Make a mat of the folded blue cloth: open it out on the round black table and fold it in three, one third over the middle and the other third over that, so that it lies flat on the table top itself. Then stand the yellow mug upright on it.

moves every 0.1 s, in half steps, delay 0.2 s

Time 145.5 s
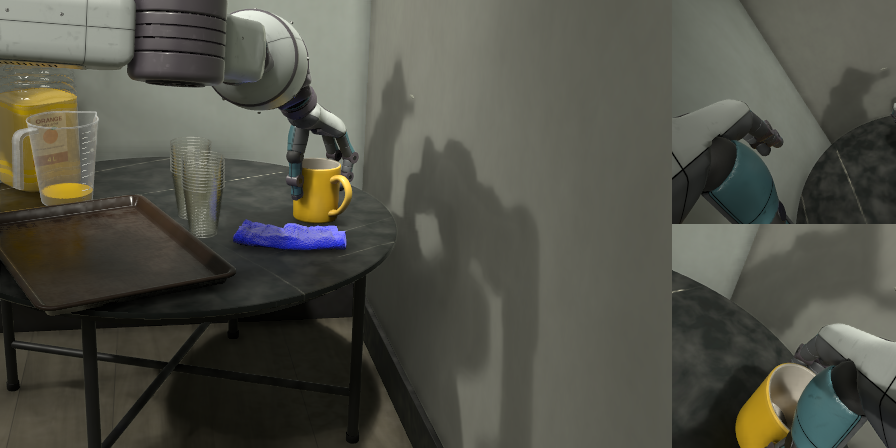C519 R499629679500600500569500573074t521509653i529604655m506603654e457543551 L397531699510599510429514431119t521514652i530370654m506370654e299553725

R499502502t500505500i500497500m500499500
R500500500t500499500i500501500m499500500
R500500500m500501500
Ri500501500
Rt501500500i500501500m500502500
Rt500498500i500503500m500504500
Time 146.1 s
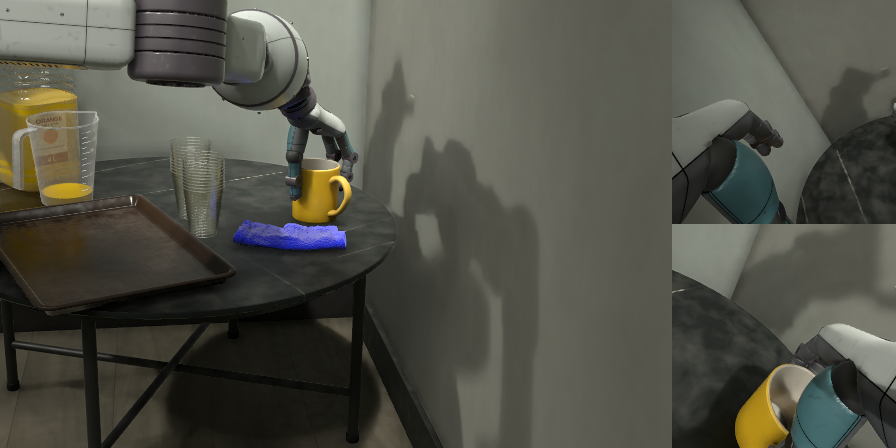C519 R498629679500600500569500573078t521506653i530605654m506603655e457543551 L397531699510599510429514431119t521514652i530370654m506370654e299553725

Rt500494500i500508500m500509500
R500498500t500490500i500510500m500511500
R500490500t500490500i500511500m500512500
R500478500i500508500m500509500
R500460500t500498500i500505500
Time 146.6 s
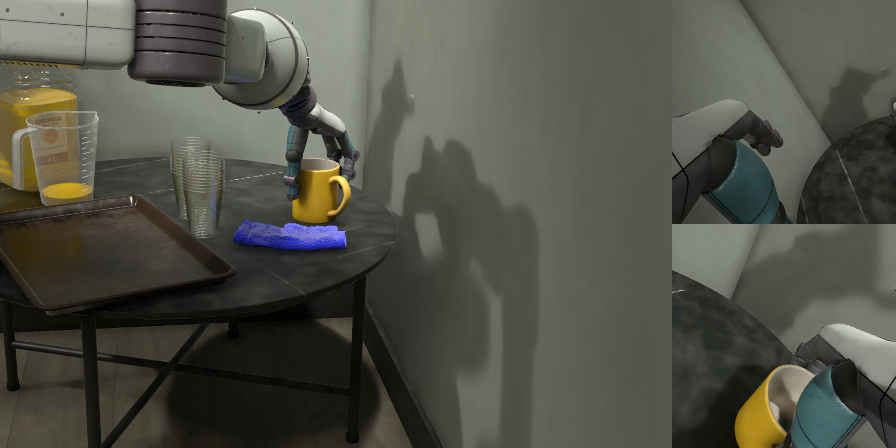C519 R498629680500600500569500573096t521498653i530614655m506614655e457543552 L397531699510599510429514431119t521514652i530370654m506370654e299553725

R498446499t500501500
R498440496500502500500e502466489
R496442488500506500500
R490456476500514500500
R484472460499524502500
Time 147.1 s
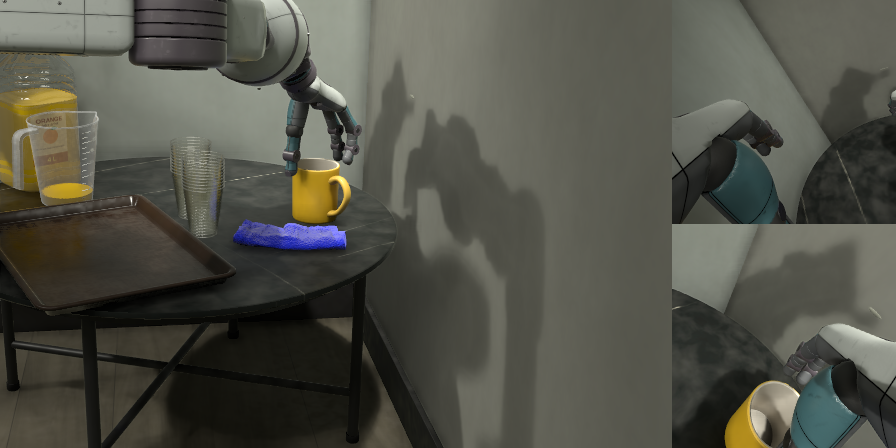C519 R498616679501600500570499572106t521495653i530621655m506621655e458538549 L397531699510599509429514431119t521514652i530370654m506370654e299553726

R480482448499530502500
R477488444500534500500e502484465
R476498443500536500500
R474510442499536502500
R477528441497534501500
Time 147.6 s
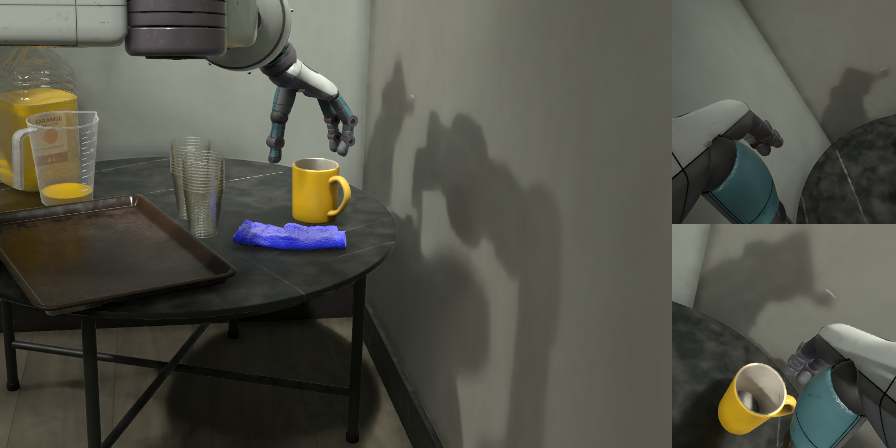C519 R493610666501600501586499552106t521495653i530621655m506621655e458533540 L397531699510599509429514431119t521514652i530370654m506370654e299553726

R477542444498530499500e500512478
R478550447498528499500e500514483
R479548449498526499500e500518483
R484538463500520500500e499516490
R490526476499514502500
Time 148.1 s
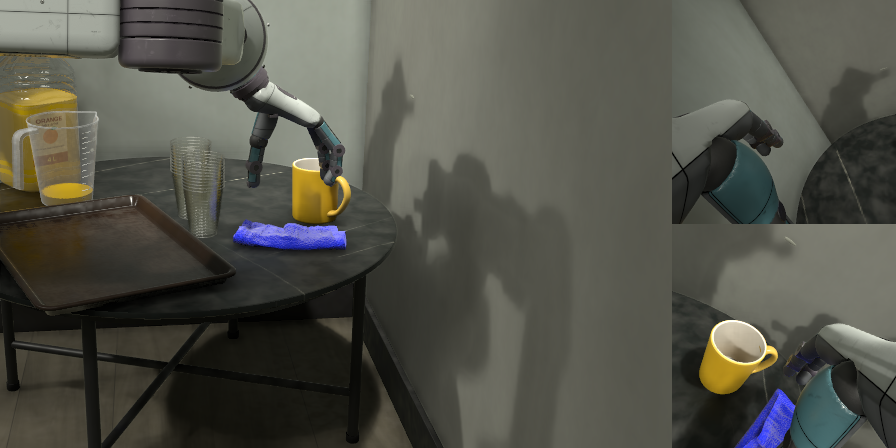C519 R487618651502600501597498524106t521495653i530621655m506621655e458536532 L397531699510599509429514431119t521514652i530370654m506370654e300553726

R495514489
hold
hold
hold
hold
hold
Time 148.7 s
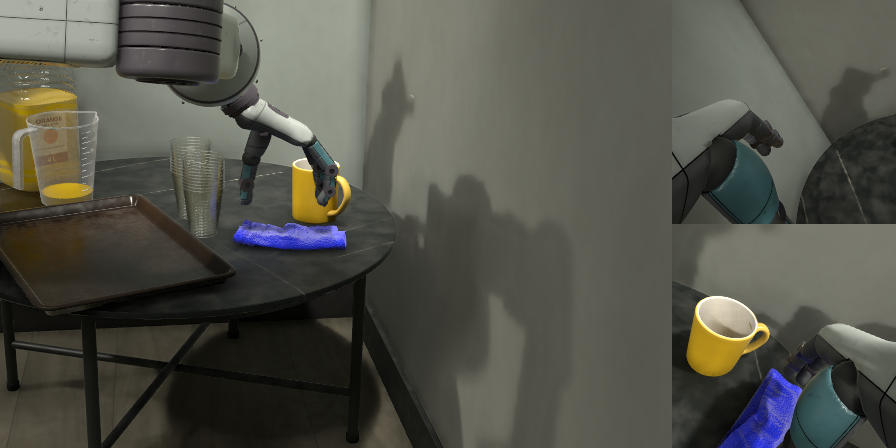C519 R485623646501600500599499516106t521495653i530621655m506621655e458538530 L397531699510599510429514431119t521514652i530370654m506370654e300553726

R499500502
hold
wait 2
R505508503500508500500t500503500i500496500m500497500
R507518507500516500500t500505500i500495500m500495500
R509530511500522500500i500495500
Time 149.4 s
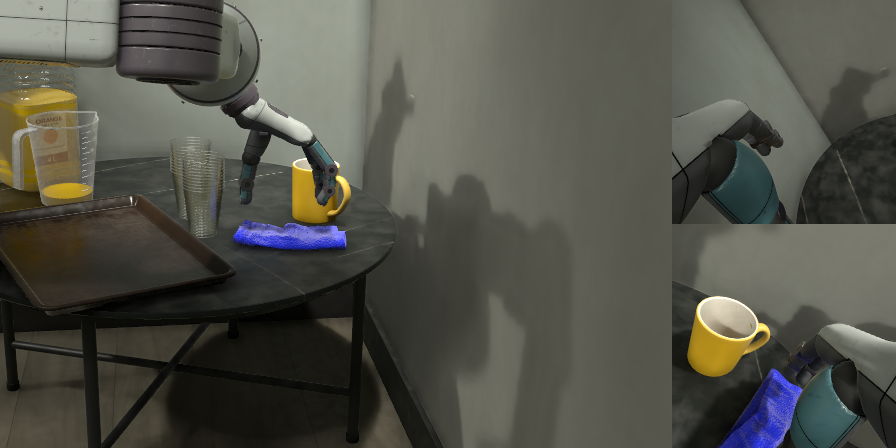C519 R485623647501600500599499515106t521495653i530621655m506621655e458538530 L397531699510599510429514431119t521514652i530370654m506370654e300553726

R514538512501528498500t500504500i500495500m500495500
R512542511499524497500t500501500i500499500m500500499e499520545
R508540506498514499500t500507501i500496501m500498500e499512531
R503534502500506500500t500501500i500499500
R502528501t500501500
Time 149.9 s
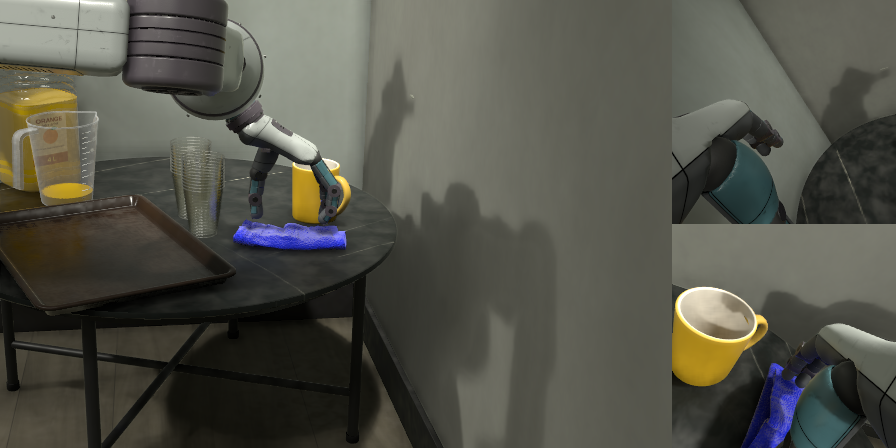C519 R488633649502600500600498494093t521501653i530614655m506615654e458543540 L397531699510599510429514431119t521514652i530370654m506370654e300553726

R500520500t500509500i500494500m500496500 L500500500
R500512500t500499500i500500499m500499500
R500506500t500501500i500499500m500499500
Rt500506500i500495500m500496500
Rt501509500i500493501
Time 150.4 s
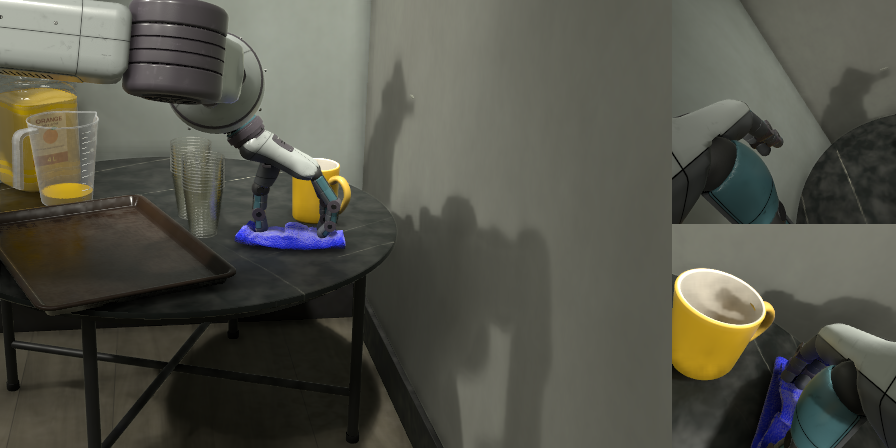C519 R489638650502600500600498493085t521506654i530610654m506612654e458546542 L397531699510599510429514431119t521514652i530370654m506370654e300554726

Rt500505500i500496500
Rt500502500i500498500m500497500
Rm500497500
Rt500500499
hold
Rt498486500i500510500m500510500
Rt498495502i500503501m500515500
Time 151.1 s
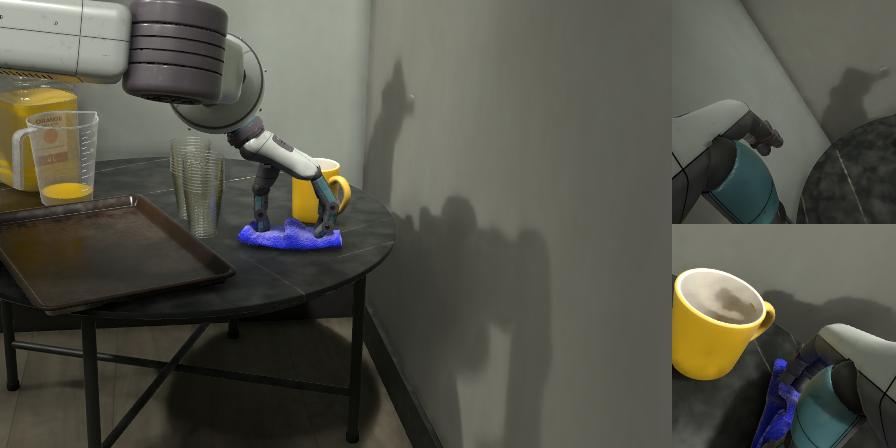C519 R489638650502600500600498493074t521512654i530605655m506607654e458546542 L397531699510599510429514431119t521514652i530370654m506370654e300554726

Rt498495502i500502501m500515500
Rt498492500i500501501m500509500
Rt498488498i500503500
Rt498486497i500504500
Ri500504500
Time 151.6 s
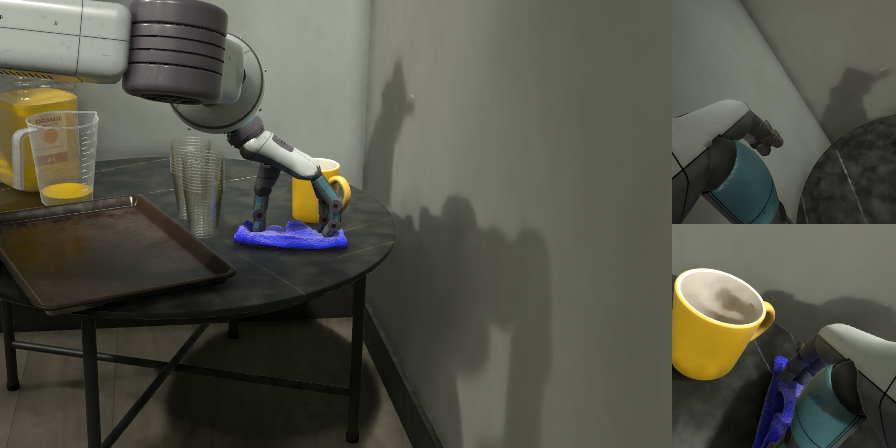C519 R489638650502600500600498493094t519502655i530610656m506622655e458546542 L397531699510599510429514431119t521514652i530370654m506370654e300554726

hold
Ri500504500
Ri500504500
Ri500505500
Ri500505500
Ri500506499
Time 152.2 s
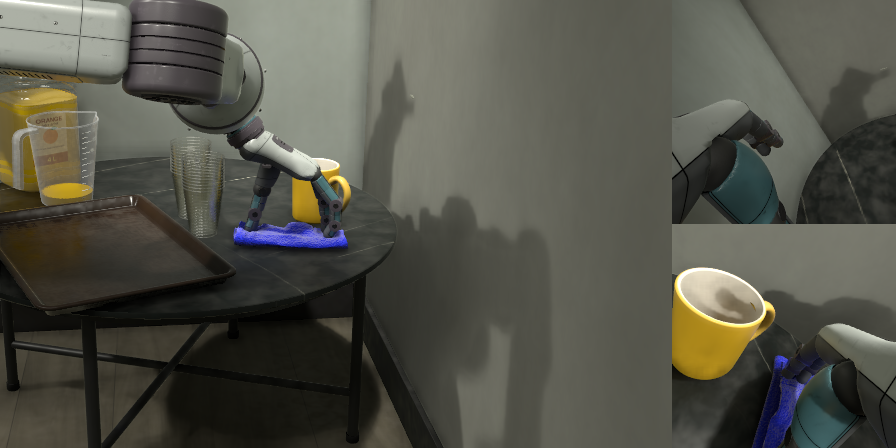C519 R489638649502600500600498493110t517490652i530617656m506623655e458546542 L397531699510599510429514431119t521514652i530370654m506370654e300554726

Ri500509498
Rt500495499i501510497m500507500
Ri501509498
Ri500508497
hold
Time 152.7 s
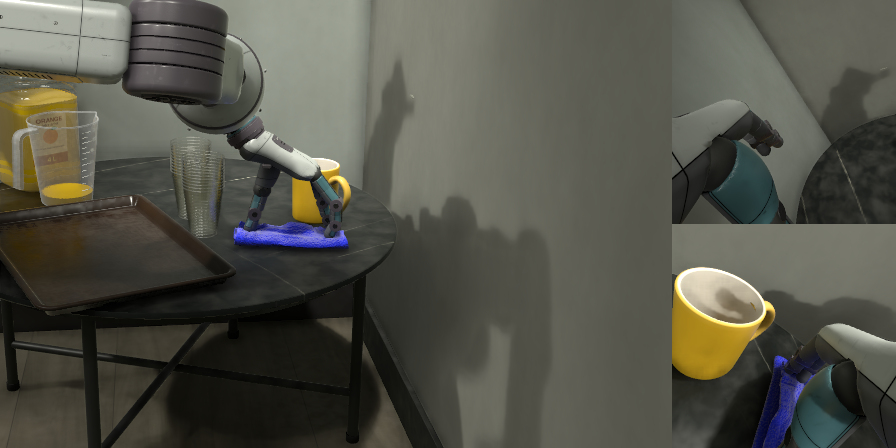C519 R489638649502600500600498493119t517487652i530628654m506626655e458546542 L397531699510599510429514431119t521514652i530370654m506370654e300554726

Ri500502500
hold
Ri501500500
Ri500501500
hold
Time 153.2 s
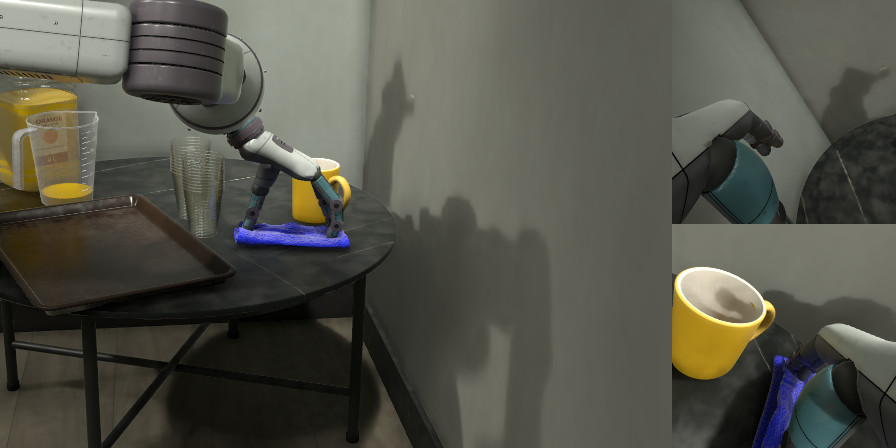C519 R489638649502600500600498493119t517485651i530631653m506628655e458546542 L397531699510599510429514431119t521514652i530370654m506370654e300554726

Ri500502499
hold
hold
hold
hold
R500502500i500499501
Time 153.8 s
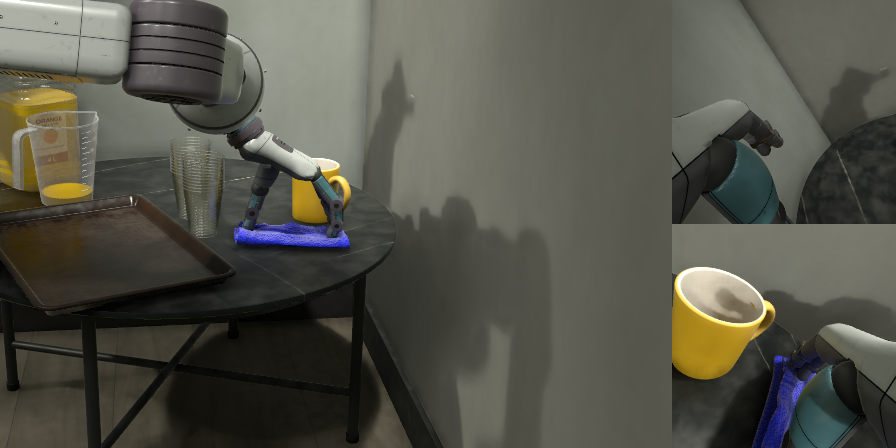C519 R489638649502600500600498493119t517485651i530633652m506628655e458546542 L397531699510599510429514431119t521514652i530370654m506370654e300554726

hold
Ri500500501
R500502500
hold
Ri500500501
R500500500i500498501
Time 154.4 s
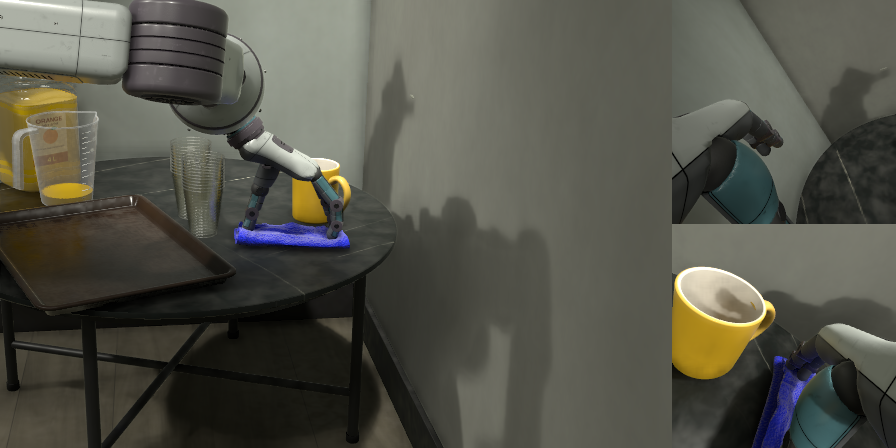C519 R489638649502600500600498493119t517485651i530633652m506628655e458546542 L397531699510599510429514431119t521514652i530370654m506370654e300554726

R500494500i500499500
R500484500i500501500
R498472499500498500500
R497464498500492500500
R492468497499482497500e502476479
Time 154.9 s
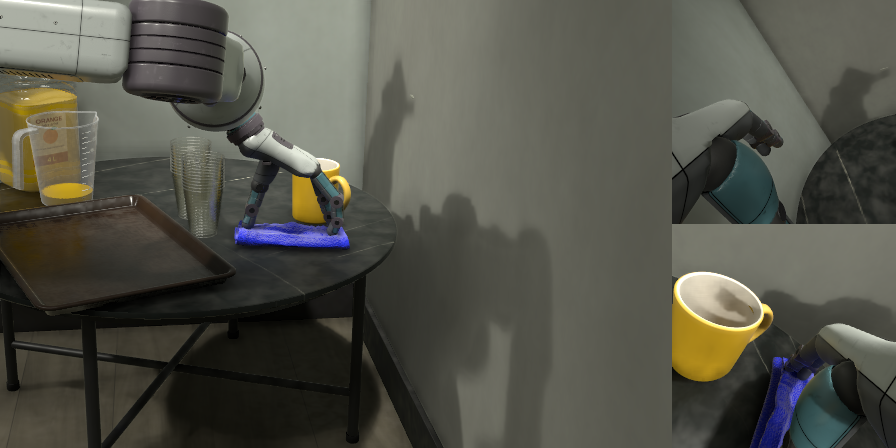C519 R488636649502600500600498493119t517485651i530631653m506630655e458546542 L397531699510599510429514431119t521514652i530370654m506370654e300554726

R489476495501474496500
R487482494499468497500
R487486494499468497500t499500500
R489488495501474498500
R492492497501482498500
